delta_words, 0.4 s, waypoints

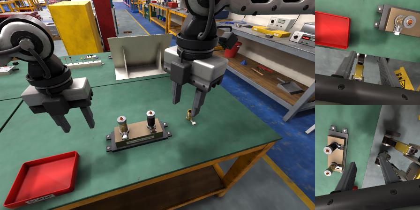R 67 209 246, 0 100 0, 66 0 -75, 48. L -205 269 233, 1 100 -1, 97 0 23, 50. Base. Camera 1286, 0 65 76, 100 0 0

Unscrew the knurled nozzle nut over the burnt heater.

R left 16 down 18 away 26 cw 42 L left 52 down 31 away 57 tipaway 0 B500500500
